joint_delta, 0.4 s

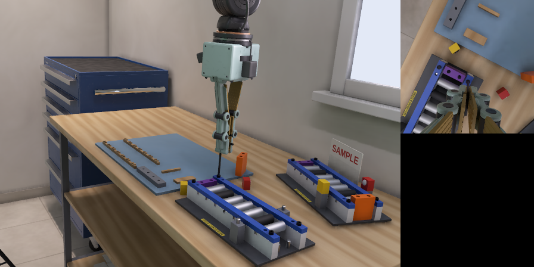R joints 13 63 66 0 51 58, 998 -226 143, 0 0 -100, 95 32 0, 4. Torso joints 264. Base. Camera 421 -951 429, 55 79 -27, 83 -56 6

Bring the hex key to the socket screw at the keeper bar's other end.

R502496495499510495496 B500500500
